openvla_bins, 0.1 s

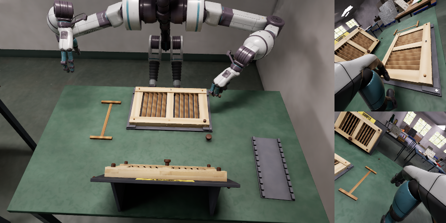R -497 -272 1248, 0 65 76, -4 76 -65, 119, tips 21 -14 152, 30 130 154, 6 130 155. L 290 -101 1331, -2 67 75, 79 -45 42, 14, tips 24 -34 133, 26 -82 135, 9 -55 92. Base. Camera 1055, 0 -65 -76

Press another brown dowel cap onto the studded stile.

128 128 128 128 128 128 255 128 128 128 128 128 128 128 128 128 131 124 131 128 128 128 30 128 128 128 128 128 128 128 128 128 128 128 128
